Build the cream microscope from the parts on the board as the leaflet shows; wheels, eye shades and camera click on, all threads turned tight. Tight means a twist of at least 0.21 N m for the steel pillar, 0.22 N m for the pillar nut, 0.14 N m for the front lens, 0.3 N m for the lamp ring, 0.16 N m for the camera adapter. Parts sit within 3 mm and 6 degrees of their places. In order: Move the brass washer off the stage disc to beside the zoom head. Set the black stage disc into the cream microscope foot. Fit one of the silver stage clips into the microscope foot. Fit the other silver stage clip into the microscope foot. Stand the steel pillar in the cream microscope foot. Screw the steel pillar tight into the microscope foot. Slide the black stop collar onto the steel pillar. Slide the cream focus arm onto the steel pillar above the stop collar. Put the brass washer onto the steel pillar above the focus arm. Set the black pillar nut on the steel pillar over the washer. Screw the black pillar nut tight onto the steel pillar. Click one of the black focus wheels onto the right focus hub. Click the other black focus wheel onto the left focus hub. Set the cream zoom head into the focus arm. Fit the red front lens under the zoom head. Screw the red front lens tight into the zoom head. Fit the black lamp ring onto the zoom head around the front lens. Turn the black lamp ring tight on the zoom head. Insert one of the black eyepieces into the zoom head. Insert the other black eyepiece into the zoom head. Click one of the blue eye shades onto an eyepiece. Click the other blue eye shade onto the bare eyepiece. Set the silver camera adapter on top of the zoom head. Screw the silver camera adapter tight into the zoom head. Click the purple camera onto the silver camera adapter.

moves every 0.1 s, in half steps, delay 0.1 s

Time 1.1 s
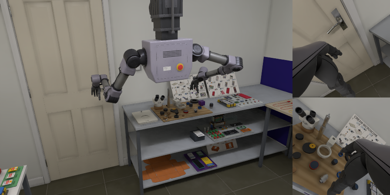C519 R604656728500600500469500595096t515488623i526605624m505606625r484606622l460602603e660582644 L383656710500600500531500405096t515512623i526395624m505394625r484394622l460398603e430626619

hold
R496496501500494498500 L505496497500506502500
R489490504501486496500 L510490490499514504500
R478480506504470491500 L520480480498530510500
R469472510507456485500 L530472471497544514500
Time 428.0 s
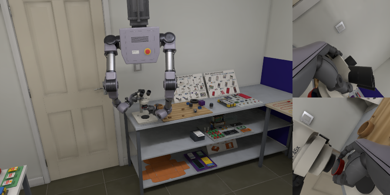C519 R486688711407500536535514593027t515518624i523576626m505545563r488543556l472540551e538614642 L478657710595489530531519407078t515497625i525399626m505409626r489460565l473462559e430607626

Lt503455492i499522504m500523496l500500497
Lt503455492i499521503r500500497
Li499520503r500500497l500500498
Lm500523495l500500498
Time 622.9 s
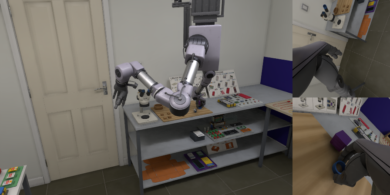C519 R624711757500600500579500562035t515521624i523571625m505571625r489540566l473538559e623604687 L455609529461591484488478403096t515512623i526394624m505394625r484394622l460398603e532591478

Rt500503500i500495500m500495500
Rt500499500i500495500m500498500
Rt500501500i500499500
Rt501518496i499493498m500492497r500500498l500500499
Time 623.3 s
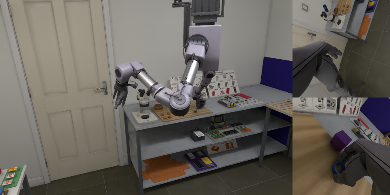C519 R624711757500600500579500562034t515519624i522567626m505569625r489540566l473538559e623604687 L455609529461591484488478403096t515512623i526394624m505394625r484394622l460398603e532591478

Rt503534489i499487495m500486494r500500497l500500497
Rt503531491
Ri499485495m500485494r500500497
Rt504530490m500484494r500500497l500500498
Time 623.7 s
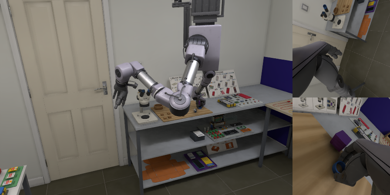C519 R624711757500600500579500562030t515523624i522567625m505568625r489540563l473538557e623604687 L455609529461591484488478403096t515512623i526394624m505394625r484394622l460398603e532591478

Rt504531490i499484496l500500498
Rt504532489m500484494r500500497l500500498
Rt504533488i499484495m500483493l500500498
Rt504534487i499483494r500501497l500501498
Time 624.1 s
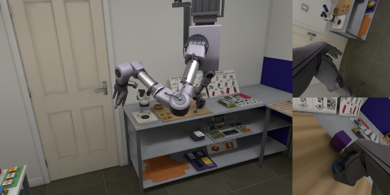C519 R624711757500600500579500562029t515523624i522567625m505568625r489540559l473538554e623604687 L455609529461591484488478403096t515512623i526394624m505394625r484394622l460398603e532591478

R500490500t504535487m500482493l500501498
R500474502i499482494r500501498l500501498
R504446503t504536486r500501498
R502416502t505538484i498481493m500480491r500501499l500501499
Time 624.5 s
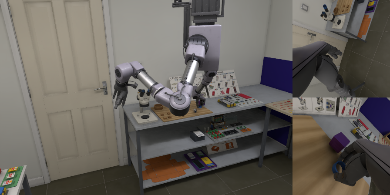C519 R624704758500600501579499561029t514523624i522567625m505568625r488541557l473539552e630599689 L455609528461591484488478403096t515512623i526394624m505394625r484394622l460398603e532591478

R502414500t506541483i498479493m500479491r500501499
R498434500r500501500l500501499
R498462498
R500484500r500501500
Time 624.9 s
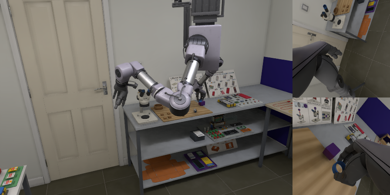C519 R624690758500600501579499562029t514524624i522567625m505568625r488543556l472540551e640583697 L455609529461591484488478403096t515512623i526394624m505394625r484394622l460398603e532591478

hold
R498500500
hold
B502503502
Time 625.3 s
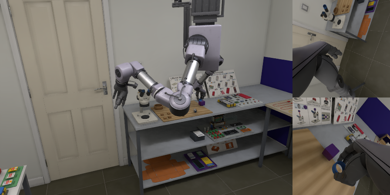C519 R624689758500600500579500561029t514524624i522567625m505568625r488543556l472540551e641582697 L455609529461591484488478403096t515512623i526394624m505394625r484394622l460398603e532591478

B507512506
B514524512
B521536519
B526544523
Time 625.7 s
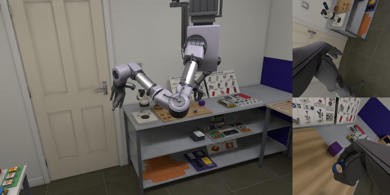C519 R611689751500600500577500564029t514524624i522567625m505568625r488543556l472540551e629582691 L449609516461591482492478403096t515512623i526394624m505394625r484394622l460398603e529591468

B529549526
B529551527
B528550526
B525543522
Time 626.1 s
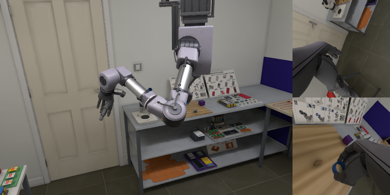C519 R580690733500600500571500570029t514524624i522567625m505568625r488543556l472540551e603582676 L438609487463590479500477403096t515512623i526394624m505394625r484394622l460398603e521591445

B521535518
B515524513
B507512507
hold
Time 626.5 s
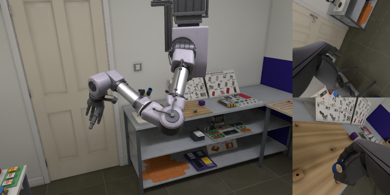C519 R564690723500600500568500573029t514524624i522567625m505568625r488543556l472540551e590582667 L433609471464591478504478403096t515512623i526394624m505394625r484394622l460398603e518591433

hold
hold
hold
hold
hold
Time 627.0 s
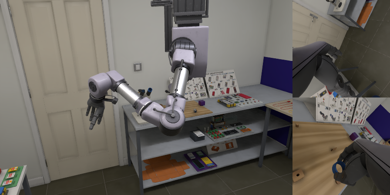C519 R565689724500600500568500573029t514524624i522567625m505568625r488543556l472540551e591582667 L434609472464591478504478403096t515512623i526394624m505394625r484394622l460398603e518591434

R496480487506498501500
R489458473512494502500
R468436459520492504500
R444422446527490507500
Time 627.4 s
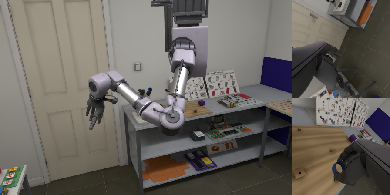C519 R562681719498600509566494575029t514524624i522567625m505568625r488543556l472540551e595574670 L434609472464591478503478403096t515512623i526394624m505394625r484394622l460398603e518591433

R424420444528488512500
R417422447528488512500
R431414437532488504500
R450408427533488498500
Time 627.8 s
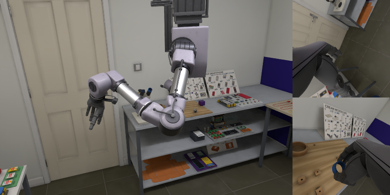C519 R546663707491595530559481578029t514523624i522567625m505568625r488543556l472540551e597570670 L433609472464591478504478403096t515512623i526394624m505394625r484394622l460398603e518591433

R445414428533486498500
R424428440529486498500
R404440448526488501500
R391448456524490503500
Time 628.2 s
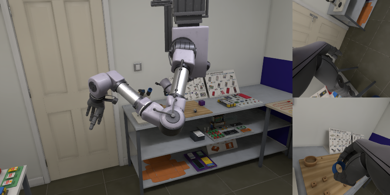C519 R530646694487586549551464578029t514523624i522567625m505568625r488543556l472540551e600590651 L434609471464591478504477403096t515512623i526394624m505394625r484394622l460398603e518591433

R384452460524490503500
R381458462524490505500t507541482i498479492
R377460463524490505500
R378464465522490504500
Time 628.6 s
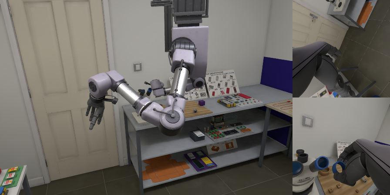C519 R504635685482577561547452574029t516524624i522567625m505568625r488543556l472540551e582612630 L434609471464590478504477403096t515512623i526394624m505394625r484394622l460398603e518591434

R396478481518492504500
R415496497514494503500
R449512512
R478520518
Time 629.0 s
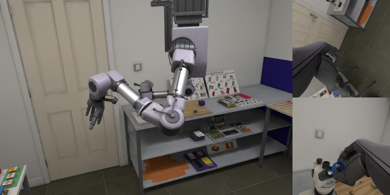C519 R486633684478570568545445571029t516524624i522567625m505568625r488543556l472540551e566619624 L433609471464590478504477403096t515512623i526394624m505394625r484394622l460398603e518591434

R495514515500498500500
hold
hold
hold
hold
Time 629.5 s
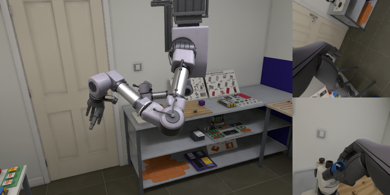C519 R486635686477570568544445571029t516524624i522567625m505568625r488543556l472540551e565619625 L434609471464591478504478403096t515512623i526394624m505394625r484394622l460398603e518591433

Rt504541482m500480491
hold
hold
hold
hold
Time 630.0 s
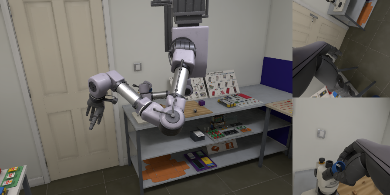C519 R486635686477570568544445571029t515524624i522567625m505568625r488543556l472540551e565619625 L434609471464591478504478403096t515512623i526394624m505394625r484394622l460398603e518591433

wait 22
Rt504541482
hold
hold
hold
hold
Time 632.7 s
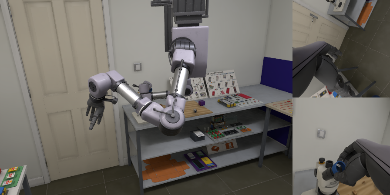C519 R486635686477570568544445571029t514524624i522567625m505568625r488543556l472540551e565619625 L434609471464591478504478403096t515512623i526394624m505394625r484394622l460398603e518591433

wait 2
R502502500504500501500
R502506502509500504500
R504512503513498507500
R501512504513498505500
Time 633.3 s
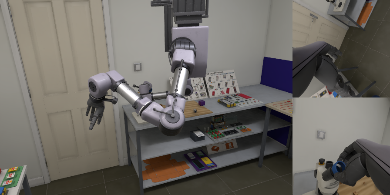C519 R486636686476566571545443569029t514524624i522567625m505568625r488543556l472540551e566619625 L434609471464591478504478403096t515512623i526394624m505394625r484394622l460398603e518591433

R501508506509500504500
R499504506
R499504504502500500500
R499502504500500500500
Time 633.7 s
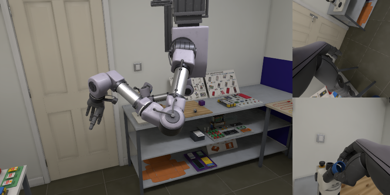C519 R486638688474562574546440565029t514524624i522567625m505568625r488543556l472540551e566619625 L433609472464591478504478403096t515512623i526394624m505394625r484394622l460398603e518591433

R497498504496500499500
R499496506493500496500
R499498506489500496500
R499502506489500496500
